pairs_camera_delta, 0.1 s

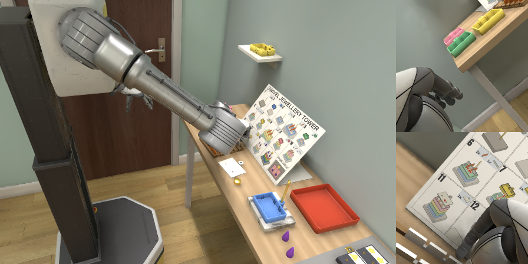R 189 38 1200, 6 78 62, 91 -31 29, 2, tips 16 38 134, 17 65 136, 7 47 80, -11 43 71. L -310 -121 1370, 4 76 65, -96 22 -19, 104, tips 9 10 133, 25 -112 135, 7 -113 135, -11 -113 131. Base. Camera 1550, 6 -81 -58

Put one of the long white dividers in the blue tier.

R: position x=+0 y=+0 z=+0 grip=+1 thumb thumb_x=+0 thumb_y=-2 thumb_z=+1 index index_x=-1 index_y=+0 index_z=+0 middle middle_x=+0 middle_y=+0 middle_z=+1 ring ring_x=+0 ring_y=+1 ring_z=+0 | L: position x=+0 y=+0 z=+0 | base forward=+0 left=+0 turn_left=+0.0
